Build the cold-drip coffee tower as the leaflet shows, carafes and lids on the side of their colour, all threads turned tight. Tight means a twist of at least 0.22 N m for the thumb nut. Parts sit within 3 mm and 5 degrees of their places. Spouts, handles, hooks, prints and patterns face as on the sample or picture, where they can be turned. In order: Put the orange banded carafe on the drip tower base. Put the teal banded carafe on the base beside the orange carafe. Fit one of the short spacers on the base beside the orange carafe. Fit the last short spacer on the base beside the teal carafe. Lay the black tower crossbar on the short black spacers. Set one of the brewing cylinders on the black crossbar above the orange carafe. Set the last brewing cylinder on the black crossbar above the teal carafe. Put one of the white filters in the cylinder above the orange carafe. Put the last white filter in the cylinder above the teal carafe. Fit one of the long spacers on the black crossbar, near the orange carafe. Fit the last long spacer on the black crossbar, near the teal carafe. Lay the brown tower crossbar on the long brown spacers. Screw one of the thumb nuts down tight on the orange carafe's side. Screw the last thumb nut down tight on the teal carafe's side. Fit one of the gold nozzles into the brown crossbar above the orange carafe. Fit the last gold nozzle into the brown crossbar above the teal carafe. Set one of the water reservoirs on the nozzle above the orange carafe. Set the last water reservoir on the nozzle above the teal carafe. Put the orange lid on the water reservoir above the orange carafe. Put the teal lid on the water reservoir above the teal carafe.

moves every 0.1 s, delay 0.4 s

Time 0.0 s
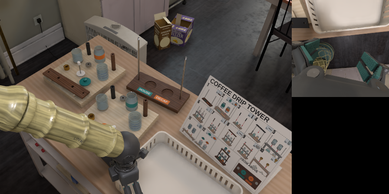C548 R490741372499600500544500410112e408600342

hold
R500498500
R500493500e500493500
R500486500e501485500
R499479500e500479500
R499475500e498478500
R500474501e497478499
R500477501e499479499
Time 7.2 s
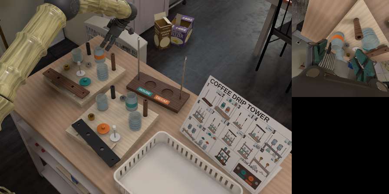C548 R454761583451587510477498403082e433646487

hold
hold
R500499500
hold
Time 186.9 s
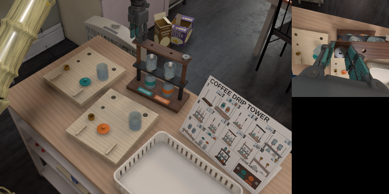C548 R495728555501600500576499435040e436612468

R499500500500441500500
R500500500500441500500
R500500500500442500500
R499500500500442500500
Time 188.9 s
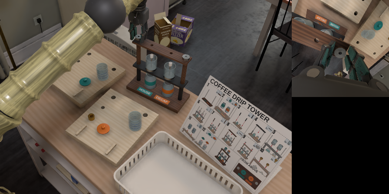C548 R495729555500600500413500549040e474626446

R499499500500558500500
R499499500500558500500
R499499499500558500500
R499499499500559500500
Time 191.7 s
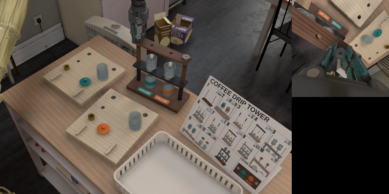C548 R494729555499600500406499533027e405627488

R499499500500476500513e503496497
R499499500500453499500
R499498499500444499500
R500498499500443500500
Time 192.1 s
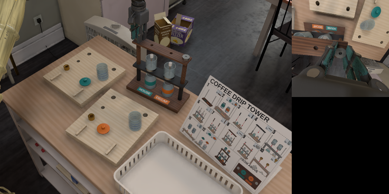C548 R494729555499600500426500567027e402630490

R500499499499445500500
R500500500499445500500
R499500500500444500500e518487488
R499499500500442500500
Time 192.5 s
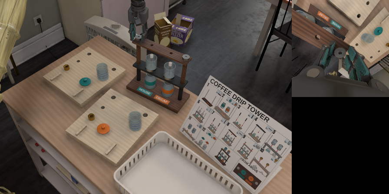C548 R494729555500600500402500517040e405625487

R499499499500441500500
R500499499500442500500
R500499500499442500500
R500500500499442500500
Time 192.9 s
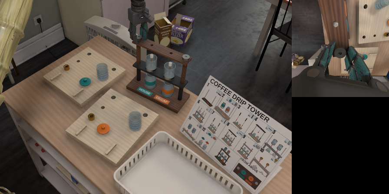C548 R494729555500600500421500438040e413619482

R499500500500441500500
R499499500500442501500
R500499500500442500500
R501500500500442500500
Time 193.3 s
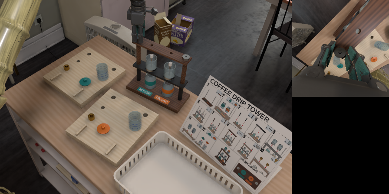C548 R494729555500600500498500400040e423614476

R500500500500442500500e524500485
R499499500500442500500
R499499499500443500500
R499500499499441500500
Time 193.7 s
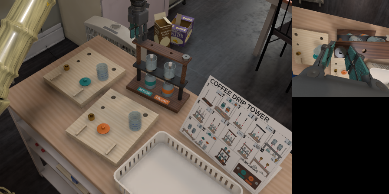C548 R495728555500600500577500436040e436612468

R500500500499441500500
R500500501500442500500
R499500500500443500500
R499500500500441500500
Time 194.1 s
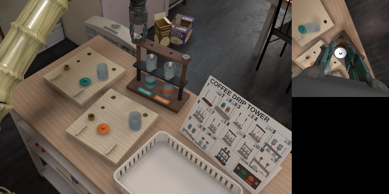C548 R495728555500600500598500518040e447612461

R499499500500442500500
R499500500500441500500
R499500500500442500500
R500500500500444500500
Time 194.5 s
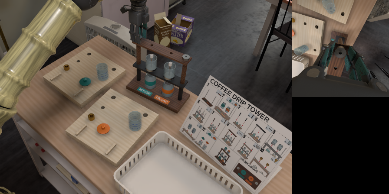C548 R495729555501600499548500587040e458615455

R499500500500445500500
R499500500499445500500
R499500500499458500500
R499500500500479500500
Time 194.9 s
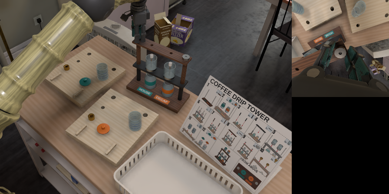C548 R495729555501600500463501593040e468621449

R499499500
hold
hold
R499499500500524500479
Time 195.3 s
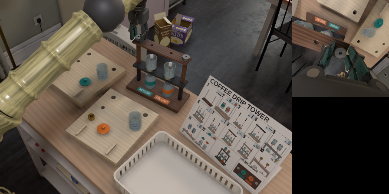C548 R495729555501600499409501541040e474626445

R499500500500547501500
R499499500500555500500
R499499500500556500500
R499499500500557500500
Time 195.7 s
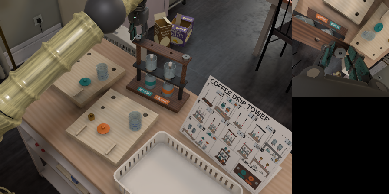C548 R495729555501600500407501537040e475626445

R499499500500558500500e481488511
R499499500500558500500
R500499499500558500500
R500499499500558500490
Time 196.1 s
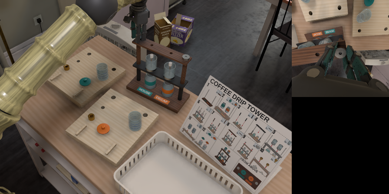C548 R495729555500600499459500591027e468621449

R499499499500559499500
R499499499500559499500
R499499499500558500500
R499499499500558500500
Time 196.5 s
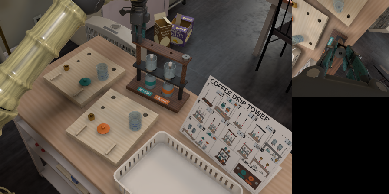C548 R495729555500600500544500590027e459616454

R499499499499558500500
R499499499499558500500
R499499499500559500500
R499499499500559500500
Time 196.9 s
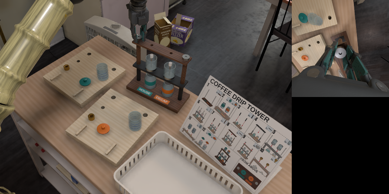C548 R495729555500600500597500523027e448613461

R499499499500558500500
R499499499500558500500
R499499499500558500500
R499499500500558500500
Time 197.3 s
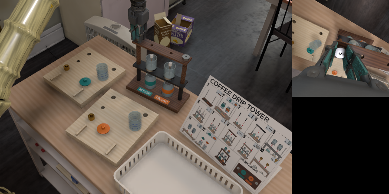C548 R495729555500600500579500439027e436612468

R499499500500558500500
R500499500501558500500
R500499500501559500500
R500499500500557500500
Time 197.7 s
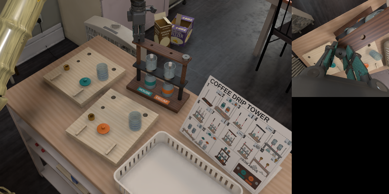C548 R495729555500600500503500400027e424615476

R500499500500555500500
R500499500500556500500
R500499500500556499500
R500499499500556499500
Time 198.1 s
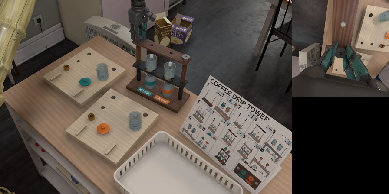C548 R494729555500600500424499435027e414620482

R499499499500556500500e483516512
R500499499500543499500
R499499500500520499500
hold
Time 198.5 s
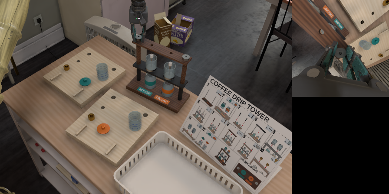C548 R494729555499600500401499513027e407625487

hold
R500498499500476499513
R500498500500453499500
R500498499500444500500
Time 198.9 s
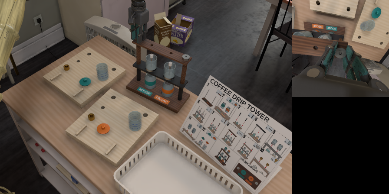C548 R494729555499600500425500567027e402630491

R499500499500445500500
R500500500500445500500e514487489
R499499500500444500500
R499499499499444500500
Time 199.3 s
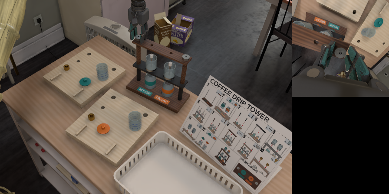C548 R494729555500600500407500538040e404627489

R499499499500443500500
R500500500500442500500
R500500500500441500500
R500499500500441500500
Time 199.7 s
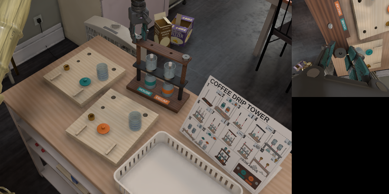C548 R494729555500600500410500456040e411621484

R500499500500442500500
R499499499500443500500
R499499500500441500500
R500500500499441500500e524498485
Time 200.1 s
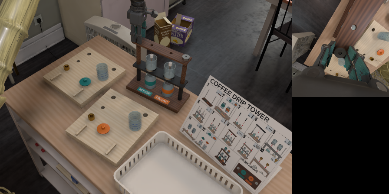C548 R494729555500600500476500403040e421616477

R500500500499443500500
R499500500500442500500
R499499500500442500500
R500499499500442500500
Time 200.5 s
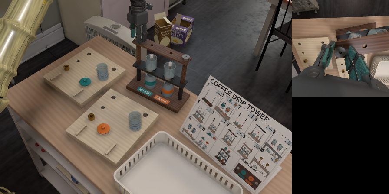C548 R494729555500600500561500421040e433612470

R500500500500442501500
R500500500500442501500
R500500500500443500500
R499500500500442500500
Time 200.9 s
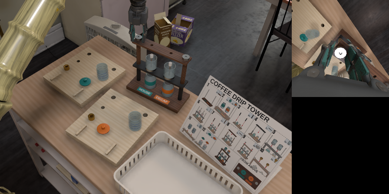C548 R495729555501600499600499496040e444612463

R498500500500441500500
R499499500500441500500
R499500500500441500500
R500500500500442500500
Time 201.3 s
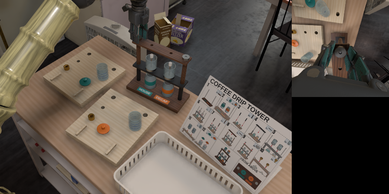C548 R495729555500600499567500574040e456615456

R499500500500444500500
R499499501500445500500
R498500500500445500500
R499500500500457500500
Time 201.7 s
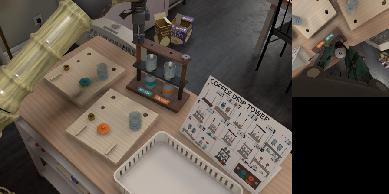C548 R495729555500600499484501599040e466620450

R500500500500479500500
hold
R498499500
hold
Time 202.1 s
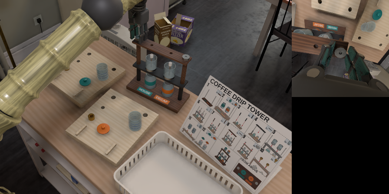C548 R495729555501600500416501554040e473625446

hold
R500500500500524500479
R500500500500547500500
R499499500500554500500
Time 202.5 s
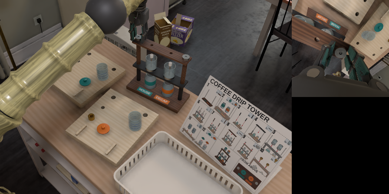C548 R495729555501600500407501537040e475627445

R498499500500555500500
R499499499500556500500
R500499500500557500500
R500500499500558500500
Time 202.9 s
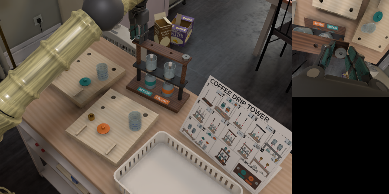C548 R495729555500600499426501567040e472624447

R500500499500558500500
R500500499500559500500
R500500499499558499500
R500500499499558499500
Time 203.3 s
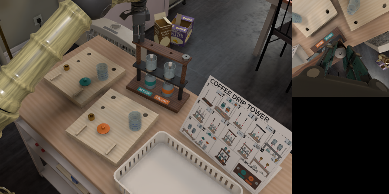C548 R495729555500600500502500600028e464619452

R500500499499558500500
R500500499499558500500
R500500499499558500500
R500500499499559500500
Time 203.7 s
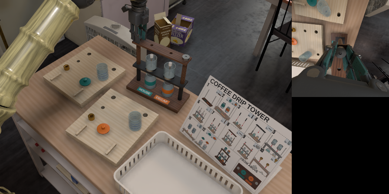C548 R495729555500600500578500562028e453614458

R500499499499558500500
R500499499500559500500
R500500500500488500500
hold
